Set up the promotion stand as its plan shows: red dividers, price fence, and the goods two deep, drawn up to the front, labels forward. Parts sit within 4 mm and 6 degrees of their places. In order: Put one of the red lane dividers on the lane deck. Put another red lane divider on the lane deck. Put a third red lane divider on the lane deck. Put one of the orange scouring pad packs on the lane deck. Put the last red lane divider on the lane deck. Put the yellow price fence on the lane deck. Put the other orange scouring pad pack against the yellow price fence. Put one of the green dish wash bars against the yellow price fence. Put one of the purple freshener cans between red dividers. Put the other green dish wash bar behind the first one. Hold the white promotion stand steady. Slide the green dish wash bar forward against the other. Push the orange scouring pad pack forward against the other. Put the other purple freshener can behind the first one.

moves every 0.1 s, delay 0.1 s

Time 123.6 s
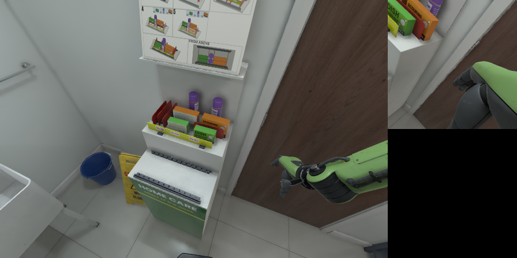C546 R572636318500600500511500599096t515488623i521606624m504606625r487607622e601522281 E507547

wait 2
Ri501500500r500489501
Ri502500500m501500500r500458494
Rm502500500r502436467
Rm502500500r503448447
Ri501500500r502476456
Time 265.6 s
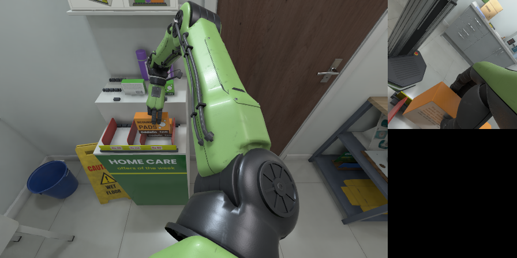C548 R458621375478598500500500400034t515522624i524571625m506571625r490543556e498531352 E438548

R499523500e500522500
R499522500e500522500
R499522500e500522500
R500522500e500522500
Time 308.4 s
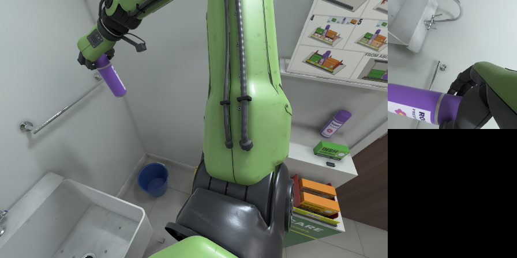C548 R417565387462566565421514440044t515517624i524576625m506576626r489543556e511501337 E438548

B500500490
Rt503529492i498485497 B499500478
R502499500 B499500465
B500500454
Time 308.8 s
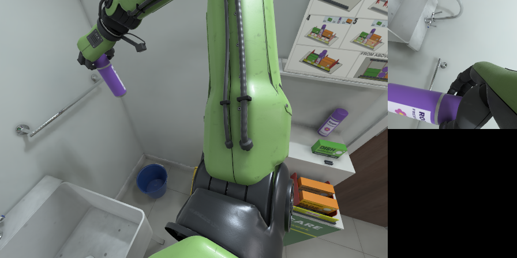C548 R417564387462566565421514440044t515517624i524576625m506576626r489543556e513501338 E438548

R501500502 B500500444
B500500436
B500500430
B500500426
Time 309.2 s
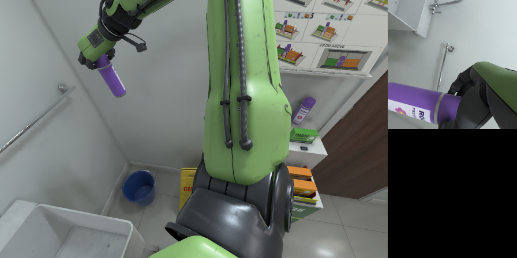C548 R417565387462566565421514440044t516517624i523576625m506575625r489543556e514501337 E438548

R501498499 B500500424
Rt500529493m500485496 B500500423
B500500425
B500500429
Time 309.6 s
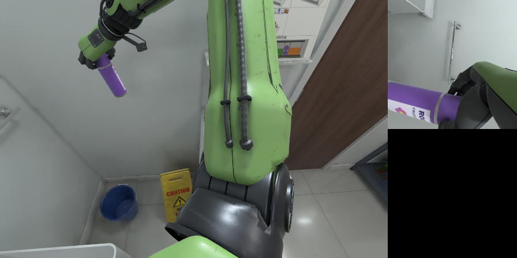C548 R417564387462566565421514440044t516517624i523576625m506575626r489543556e511501338 E438548

B500500434
B500500441
B500500451
R498500498 B500500461
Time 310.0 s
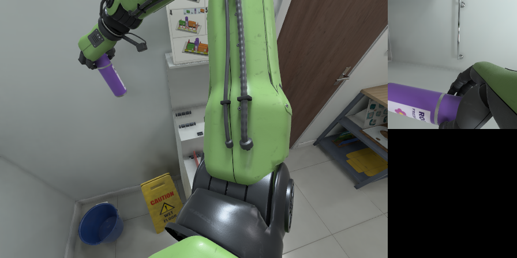C548 R417564387462566565422514440044t515517624i523576625m506575626r489543556e511501338 E438548

B500500472
B500500485
R498499498
hold
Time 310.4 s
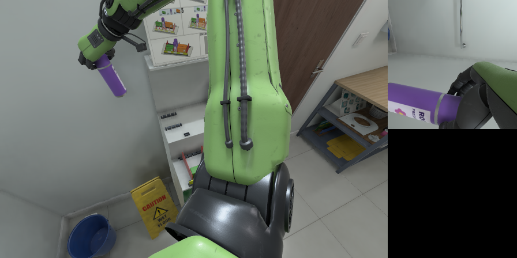C548 R417564387462566565421514440044t515517624i523576625m506575626r489543556e510501338 E438548

hold
hold
hold
hold
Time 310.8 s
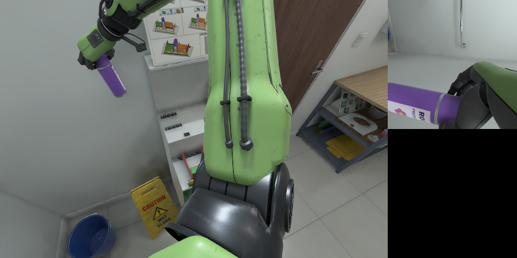C548 R417564387462566565421514440044t515517624i523576625m506575626r489543556e511501338 E438548

R503514497498501500500
R506530493496503501500
R510544490494504501500
R513551488492506501500
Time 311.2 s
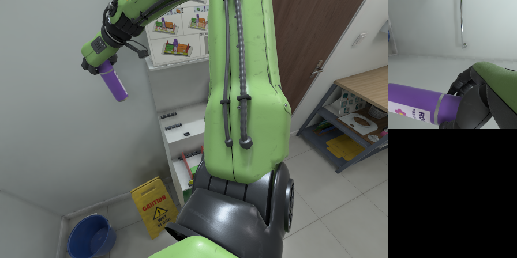C548 R418571386463567564420512441044t515517624i523576625m506575626r489543556e512503340 E438548

R516554485492508502500
R519553483492509502500
R521551481492510503500
R523550481492512503500
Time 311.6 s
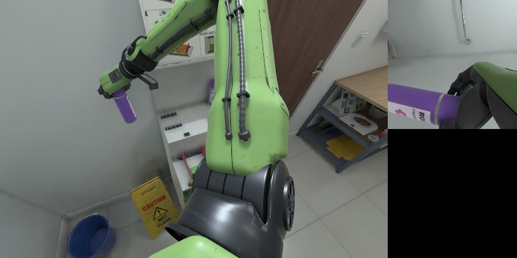C548 R426597378468574559413502451044t515517624i523576625m506575626r489543556e520519348 E438548

R527549482493516503500
R531545484494519503500
R535542487495522503500
R539537491496524503500
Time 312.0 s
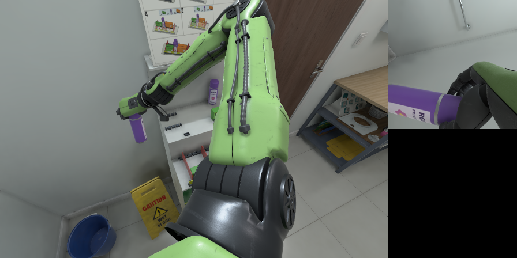C548 R437616372477578558405494471044t515517624i523575625m506575626r489543556e527531352 E438548

R542532496498526502500
R544527500500527500500
R544523502501526499500
R544519504501526498500
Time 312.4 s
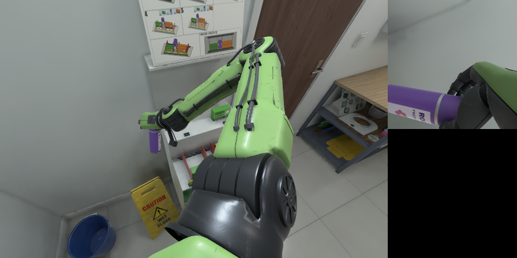C548 R458631370500580560401490514044t514517624i523575625m506575626r489543556e544556350 E438548

R544516505502525497500
R544514504503524496500
R546513503503524495500
R549512502503524494500
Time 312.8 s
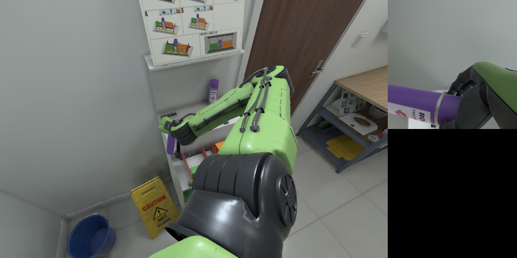C548 R478639372526578557413493549044t514517624i523575625m506575626r489543556e553569345 E438548

R551512501503525493500
R552511498503525492500
R553509495503525491500
R552508492503525491500
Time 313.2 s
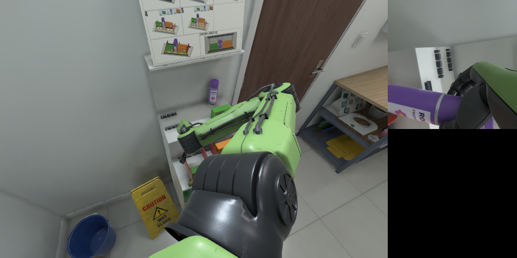C548 R499643372550573548433498574044t514517624i523575625m506575626r489543556e557575341 E438548

R548507490503523491500
R542504489503521491500
R530502491502515492500
R518501494501510495500
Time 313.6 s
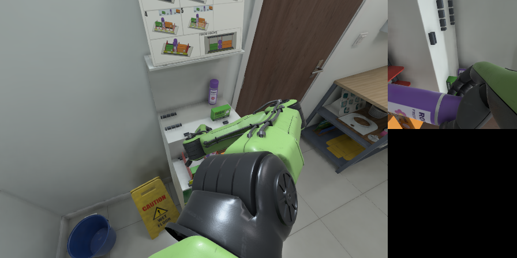C548 R520646367572563529462501592044t514517624i523575625m506575626r489543556e562583334 E438548

R509500498
hold
R500498500500500499500
R499499500
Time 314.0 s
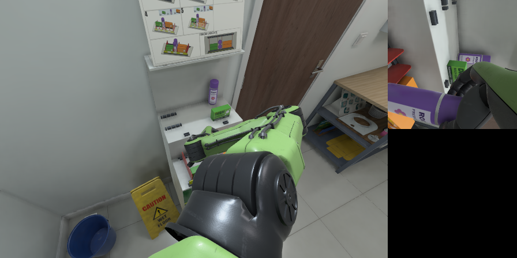C548 R526647365577560523470502595044t514517624i523575625m506575626r489543556e563586332 E438548

hold
R499499500
R497496499501501500500t503530492i499486497
R496494499501501501500
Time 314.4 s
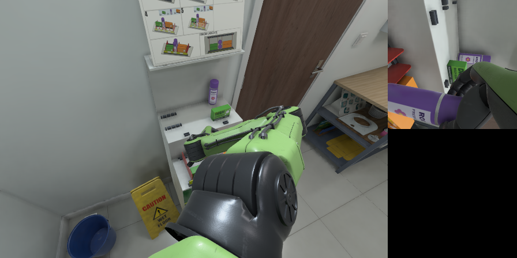C548 R525646365577559523470502595044t514517624i523575625m506575626r489543556e563586332 E438548

R497496499
hold
hold
hold
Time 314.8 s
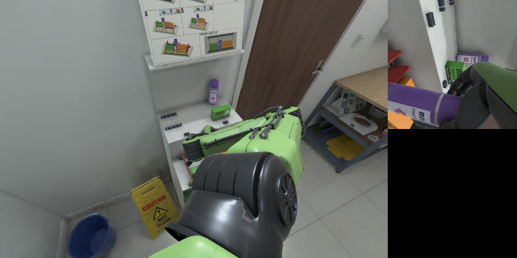C548 R525645365577560523471501596044t515517624i524575625m506575626r489543556e563587332 E438548

R500498499
hold
R500499500500500500500
R500499500
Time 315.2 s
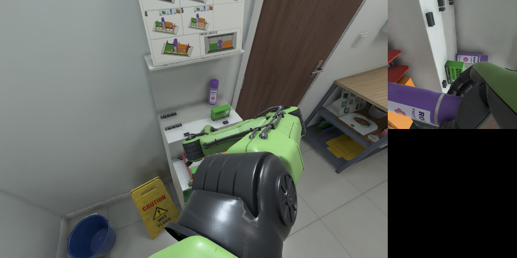C548 R525645365577559523471501596044t515517624i524575625m506575626r489543556e563586332 E438548

hold
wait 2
R500501499
R500507499e500507500
R500514499e500515500
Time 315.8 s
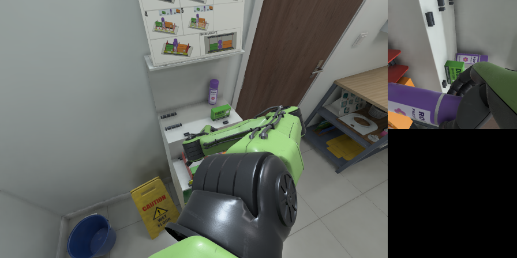C548 R525645365577560523471501596044t515517624i524575625m506575626r489543556e563586332 E438548

R499521500e500521500
R499526500e500524499
R499525499e500524499
R499523499e500523499
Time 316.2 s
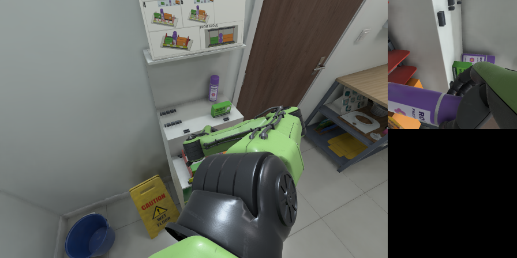C548 R525646365577560522471501596044t515517624i524575625m506575626r489543556e563588332 E438548

R499523499e500523499
R499523499e500523500
R499522499e500522500
R499522499e500522500
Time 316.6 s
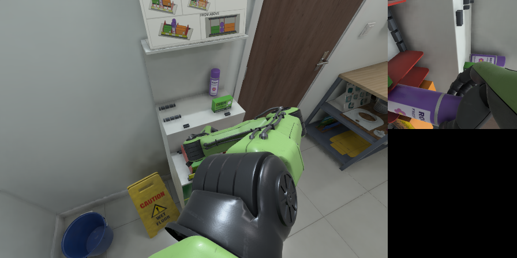C548 R525646365577560522471501596044t515517624i524575625m506575626r489543556e563588332 E438548

R499520499e499522501
R499514499e499518502
Re499509501
hold
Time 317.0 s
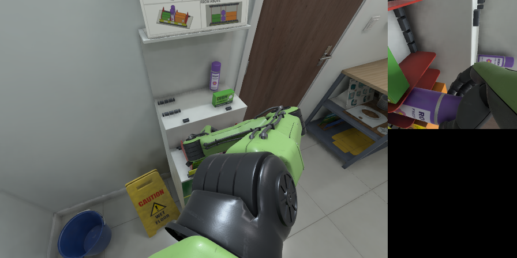C548 R525645365577559523471501596044t515517624i524575625m506575626r489543556e563586332 E438548

R500500500
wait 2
Rt501524494i499489498m500488496
Rt500509499i499496500m500495499
Rt500499500i500501500m500501500
Rt500498500i500502500m500502500
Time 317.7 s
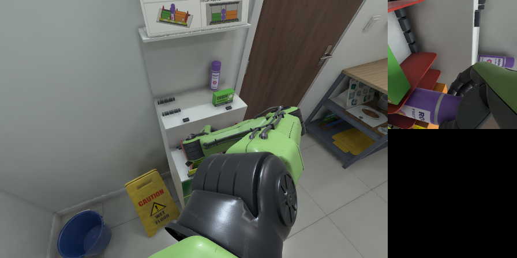C548 R525645365577560523471501596044t515516624i524576625m507575626r489543556e563586332 E438548

Rt500497500i500503500m500503500
Rt500497500i500504500m500504500
Rt500490500i500511500m500510500r500498504
Ri500509500m500510500r500499505
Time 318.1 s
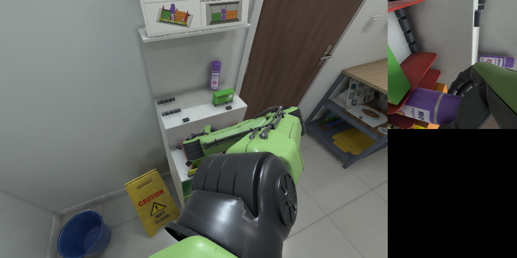C548 R525645365577560523471501596051t515513624i524579625m506579626r489543556e563586332 E438548

Rt500494500r501499505
Rr501499506
hold
Rr500499504
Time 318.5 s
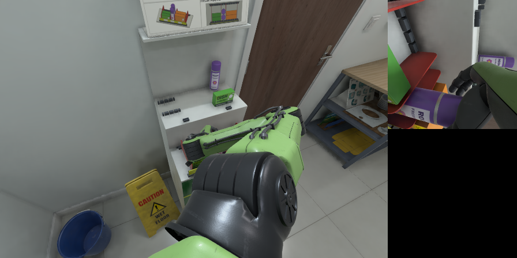C548 R525645365577560523471501596068t515505624i524588625m507588626r490542562e563586332 E438548

hold
hold
R500498500
R500492500e500493501
R500484499e500484500
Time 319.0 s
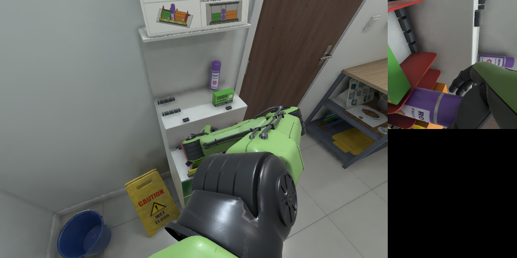C548 R525645365577559523471501596069t515505625i524588625m507589626r490541565e563586333 E438548

R500477499e500477501
R501473500e499475502
R501473500e499475502
R500476500e500477501
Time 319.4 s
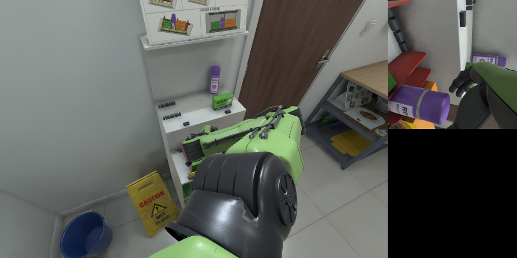C548 R524644365577559523471500596069t515505625i524588625m507589626r490541565e563585333 E438548

R500481501e501479499
R501489501e501487500
hold
R500500499
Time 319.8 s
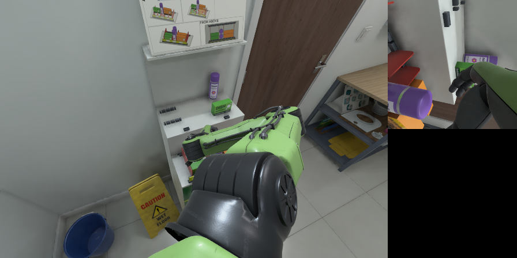C547 R525645365577560523471501596069t515505625i524588625m507589626r490541565e563586333 E438548

hold
hold
hold
B501500496
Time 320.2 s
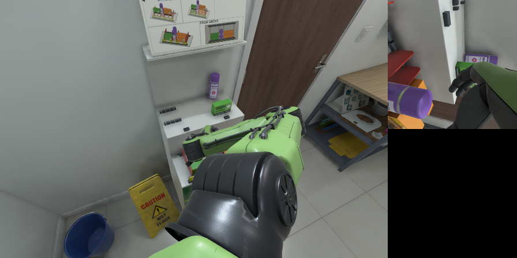C548 R525645365577560523471501596069t515505625i524588625m507589626r490541565e563586332 E438548

B504500485
B508500470
B511500456
R501500500 B514499445
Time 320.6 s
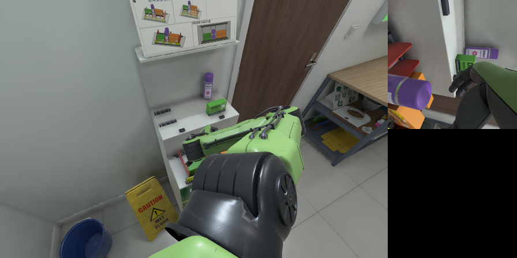C548 R525645365577560523471501596069t515505625i524588625m507589626r490541565e562586333 E438548

B516499436
R501500500 B518499431
R500500500500500500500 B519499428
B519499428
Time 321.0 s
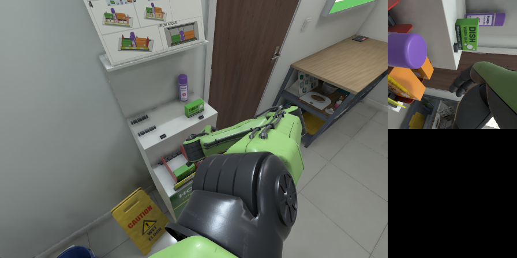C548 R525645365577559523471501596069t515505625i524588625m507589626r490541565e563586333 E438548

B517499431
B516499437
B514499446
B511499459
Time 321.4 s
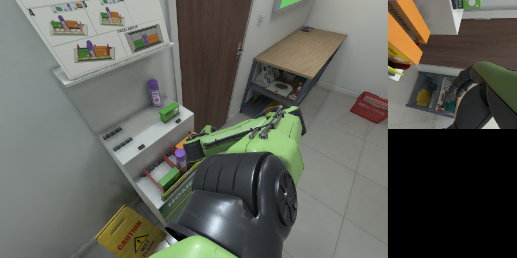C548 R525645365577559523471501596069t515505625i524588625m507589626r490541565e561586333 E438548

B507500472
R499499500 B503500487
R499499500
hold
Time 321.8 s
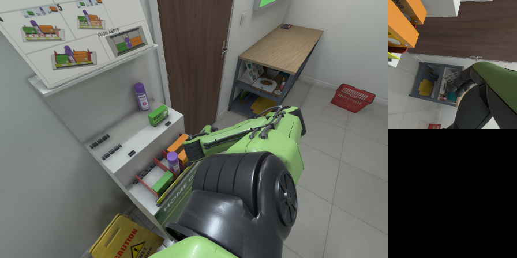C548 R525645365577559523471501596069t515505625i524588625m507589626r490541565e563586332 E438548

hold
R494500514503497503500t500501500i500499500m500498500
R488500529506494506500t500505500i500495500m500495500
R483500542507492509500
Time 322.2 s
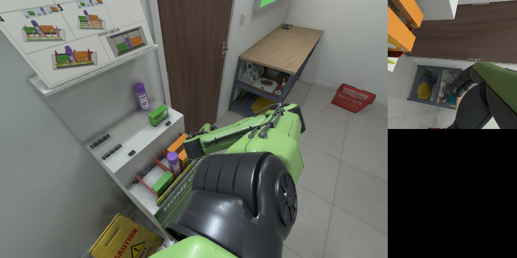C548 R522645371573562529467495594066t515506625i524586625m507587626r490541566e562583335 E438548

R479499550508490512500t500504500i500497500
R476497553507488513500t500507500i500497500m500496499
R474496552506488513500t500501500i499500500m500499500
R472494551504488514500i500501500
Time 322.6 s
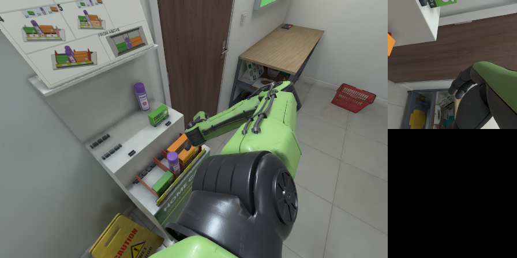C548 R513645391558568544456481588056t515512625i524582625m507582625r490541566e557573342 E438548

R470491550502488514500i500501500m500501500
R467488548499488513500
R464486546497488513500e473473513
R460484541495487514500e461463516
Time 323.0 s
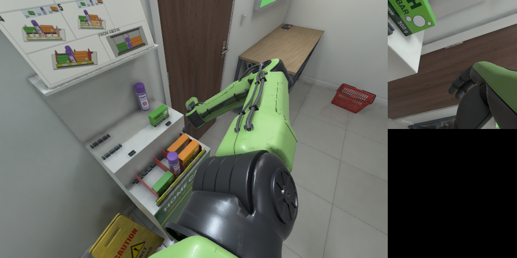C548 R498640415532578553446469578058t515510625i524583626m507583625r490541566e545557350 E438548

R452482534492486513500
R447482524488486512500
R444482512484485510500
R445485497480485508500
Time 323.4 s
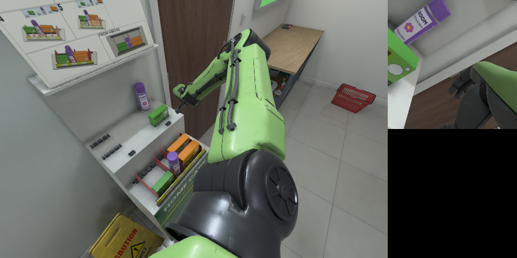C548 R475634426507590542435472570058t515510625i524583626m507583625r490541566e525543355 E438548

R448489483477486506500
R456493474478488502500
R464496470480490500500
R475499472483492499500
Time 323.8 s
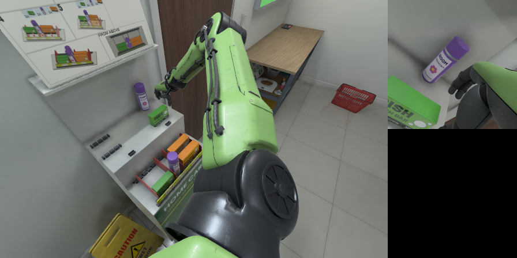C548 R455631415498599512423491564058t515510625i524583626m507583625r490541566e511536355 E438548

R484500477487495498500
R493500487493497499500
R498499495
hold
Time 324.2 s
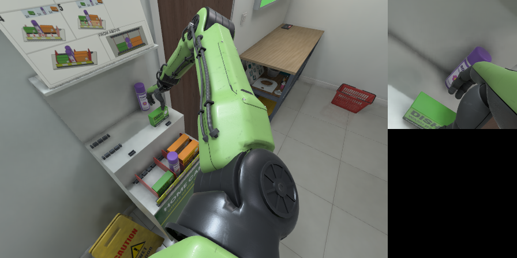C548 R450631409500600500420500560058t515510625i524583626m507583625r490541566e506535354 E438548

hold
R500500500
R500505500e500505500
R500513500e500514500
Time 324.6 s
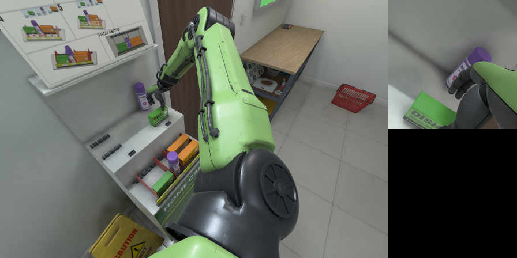C548 R450631409500600500420500560058t515510625i524583626m507583625r490541566e506535354 E438548

R500521500e499520500
R500524501e499523500
R500523501e499522500
R499516500e501518500
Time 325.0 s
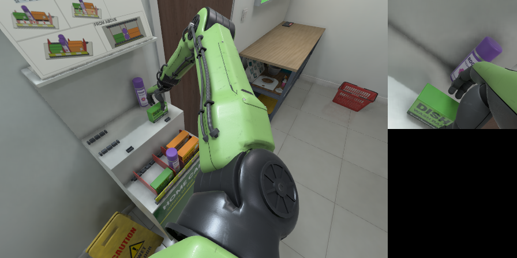C548 R450632409500600500420500560058t515510625i524583626m507583625r490541566e506534354 E438548

R499507500e501509500
hold
hold
hold
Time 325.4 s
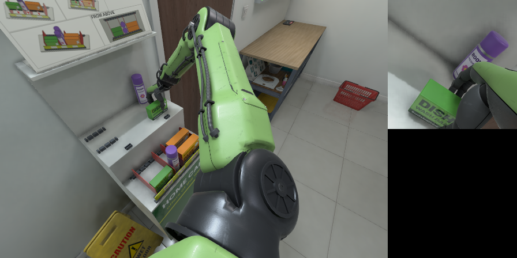C548 R450631409500600500420500560058t515510625i524583626m507583625r490541566e506535354 E438548

hold
Rt500503500i500497500m500497500
Rt500505500i500495500m500495500
R500500499m500495500
Rt500504500i500495500m500495500
Rt500504500i500495500m500495500
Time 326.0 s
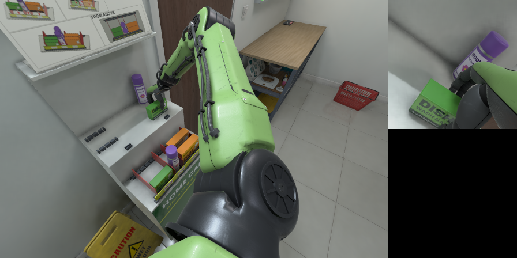C548 R450631409500600500420500560050t515514625i524579626m506579625r490541566e506535354 E438548

Rt500504500i500495500m500495500
Rt500504500i500495500m500495500
Rt500504500i500495500m500495500
Rt500504500i500497500m500500499
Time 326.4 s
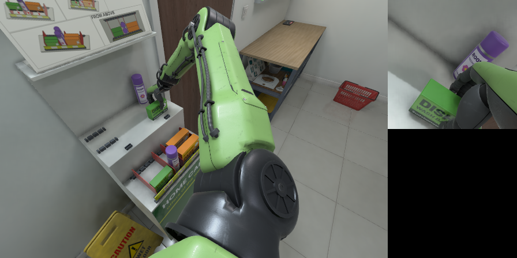C548 R450631409500600500420500560039t515519625i524573626m506573626r490541566e506535354 E438548

Rt500505500i500501500m500501500
Rt500505500i500501500
Rt500505500
R500500500t500506498i500495499m500497499
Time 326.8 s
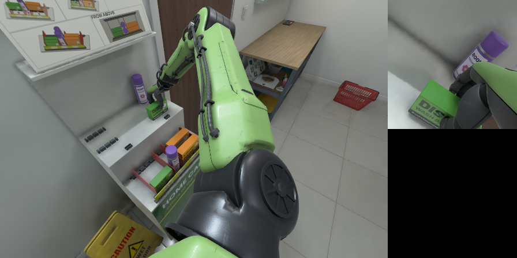C548 R450631409500600500420500560035t515523625i524573626m507573625r490541566e506535354 E438548

Rt501514496i499491498m500493498r500500497
Rt501521494i499487497m499490497
Rr500500497
Rm499491497r500500497
hold
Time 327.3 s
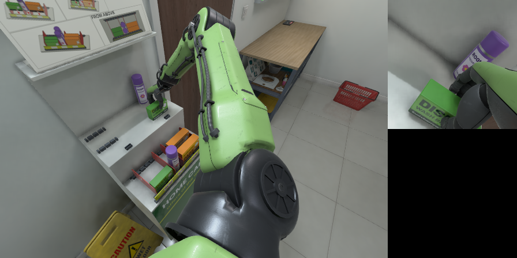C548 R450631409500600500420500560031t515525624i524571625m506571625r490541562e506535354 E438548

Rr500500497
R500499500r500501497
R500495500e500495500
R500487500e500487500
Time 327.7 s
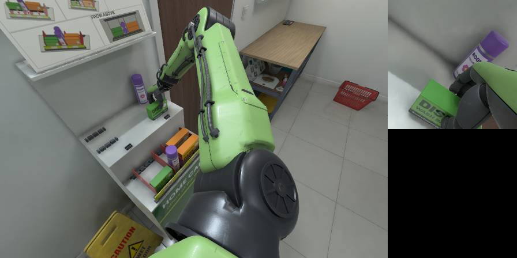C548 R450631409500600500420500560031t515525624i524571625m506571625r490541559e506534354 E438548

R500478499t502521494r500501498e501480500
R500473498e503477500
R500473498e502477500
R500477499e500478500
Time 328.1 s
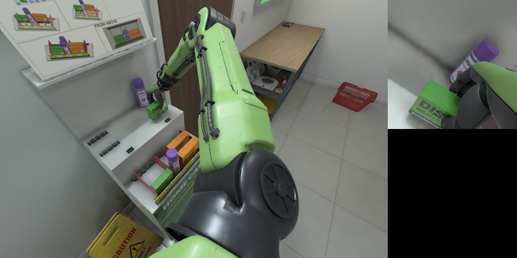C548 R450631409499600500420500560031t515525624i524571625m506571625r490542556e507533354 E438548

R500484500e499484500
hold
hold
hold
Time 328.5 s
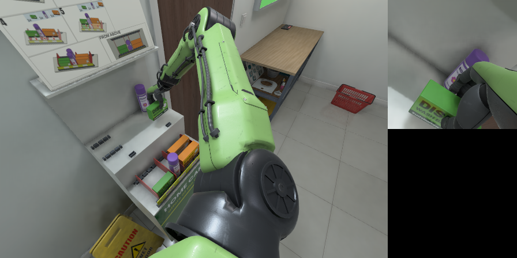C548 R450631408500600500420500560031t515525624i524571625m506571625r490542556e507535354 E438548

hold
hold
R489498488501499501500
R479498476502498502500
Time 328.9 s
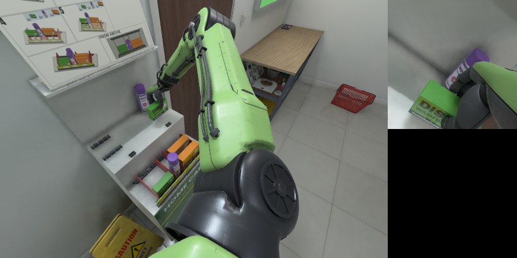C548 R450631408499600500420500560031t515525624i524571625m506571625r490542556e507535354 E438548

R472497466502498502500
R471496460502498503500
R474497455502499503500
R480499452501500503500
